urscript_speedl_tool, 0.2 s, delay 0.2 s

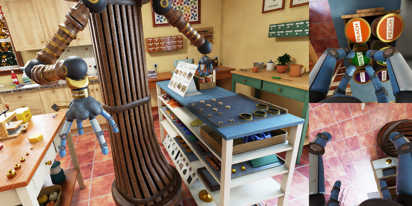R -280 350 633, 0 100 0, 73 0 68, 195, tips 0 -110 179, 109 0 179, 0 109 179, -109 0 179. L 491 375 1879, 0 100 0, -59 0 -81, 50, tips 0 35 179, 35 0 179, 0 -35 179, -34 0 179. Base. Camera 505, -3 33 94, 100 9 0

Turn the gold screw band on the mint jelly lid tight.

speedl(in_tool([0.000, 0.000, 0.000, 0.00, 0.00, 0.00]), a=5) # right
rq_move(0) # right
set_thumb([0.000, 0.000, 0.000]) # right
set_index([0.000, 0.000, 0.000]) # right
set_middle([0.000, 0.000, 0.000]) # right
set_ring([0.000, 0.000, 0.000]) # right
speedl(in_tool([-0.003, 0.003, 0.001, 0.00, 0.00, 1.98]), a=5) # left
rq_move(190) # left
set_thumb([0.000, 0.000, 0.000]) # left
set_index([0.000, 0.000, 0.000]) # left
set_middle([0.000, 0.000, 0.000]) # left
set_ring([0.000, 0.000, 0.000]) # left
set_base([0.000, 0.000, 0.00])
